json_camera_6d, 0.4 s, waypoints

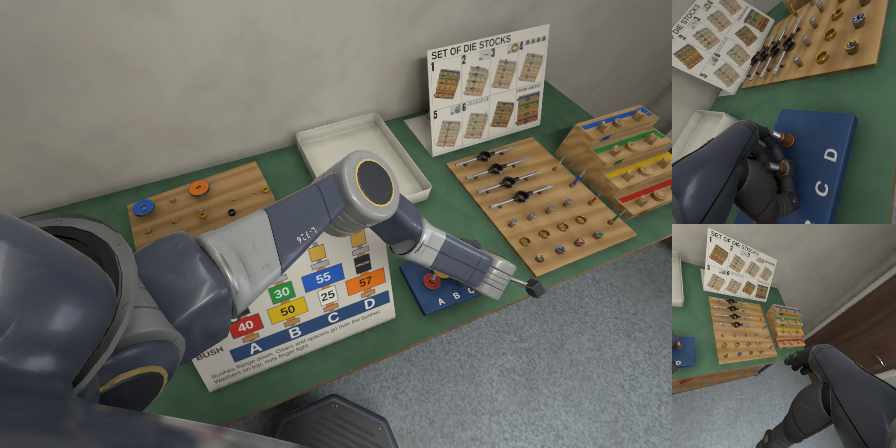R 526 51 312, 0 56 83, 40 -76 52, 96, tips 15 -12 123, 21 106 124, 4 106 125, -13 107 122, -28 104 102. L 294 114 790, -8 54 84, -33 78 -53, 10, tips 18 -29 107, 18 -63 108, 6 -45 62, -10 -42 56, -22 -42 51. Base. Head 24 56. Camera 738, 0 -56 -83
{"right": {"position": [0.526, 0.051, 0.312], "rotation": [-0.916, -0.331, 0.226, 0.401, -0.756, 0.517], "gripper": 0.096, "thumb": [0.015, -0.012, 0.123], "index": [0.021, 0.106, 0.124], "middle": [0.004, 0.106, 0.125], "ring": [-0.013, 0.107, 0.122], "little": [-0.028, 0.104, 0.102]}, "left": {"position": [0.294, 0.114, 0.790], "rotation": [0.939, 0.324, -0.117, -0.335, 0.777, -0.534], "gripper": 0.010, "thumb": [0.018, -0.029, 0.107], "index": [0.018, -0.063, 0.108], "middle": [0.006, -0.045, 0.062], "ring": [-0.010, -0.042, 0.056], "little": [-0.022, -0.042, 0.051]}, "base": [0.000, 0.000, 0.000], "head": [0.411, 0.970]}

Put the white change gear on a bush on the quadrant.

{"right": {"position": [0.526, 0.051, 0.313], "rotation": [-0.916, -0.330, 0.227, 0.401, -0.755, 0.518], "gripper": 0.096, "thumb": [0.015, -0.012, 0.123], "index": [0.021, 0.106, 0.124], "middle": [0.004, 0.106, 0.125], "ring": [-0.013, 0.107, 0.122], "little": [-0.028, 0.104, 0.102]}, "left": {"position": [0.295, 0.113, 0.790], "rotation": [0.938, 0.327, -0.114, -0.335, 0.777, -0.533], "gripper": 0.014, "thumb": [0.017, -0.026, 0.107], "index": [0.018, -0.066, 0.108], "middle": [0.007, -0.045, 0.063], "ring": [-0.011, -0.042, 0.056], "little": [-0.022, -0.042, 0.050]}, "base": [0.000, 0.000, 0.000], "head": [0.411, 0.970]}
